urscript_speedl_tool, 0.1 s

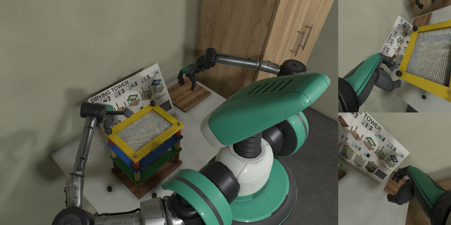R 102 874 1041, 2 100 -4, -71 4 70, 46, tips 15 16 125, 24 77 125, 6 77 125, -10 41 66, -22 39 60. L -214 808 713, -3 100 1, 3 1 -100, 36, tips 15 -22 124, 24 -72 125, 6 -73 125, -10 -41 61, -22 -40 55. Base. Camera 1139, 1 71 70, 100 -2 0

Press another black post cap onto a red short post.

speedl(in_tool([0.000, 0.000, 0.000, 0.00, 0.00, 0.00]), a=5) # right
rq_move(133) # right
set_thumb([0.000, 0.000, 0.000]) # right
set_index([0.000, 0.000, 0.000]) # right
set_middle([0.000, 0.000, 0.000]) # right
set_ring([0.000, 0.000, 0.000]) # right
set_little([0.000, 0.000, 0.000]) # right
speedl(in_tool([0.061, 0.113, 0.002, 0.08, -0.12, 0.65]), a=5) # left
rq_move(159) # left
set_thumb([0.000, 0.000, 0.000]) # left
set_index([0.000, 0.000, 0.000]) # left
set_middle([0.000, 0.000, 0.000]) # left
set_ring([0.000, 0.005, 0.018]) # left
set_little([0.001, 0.006, 0.015]) # left
set_base([0.000, 0.000, 0.00])
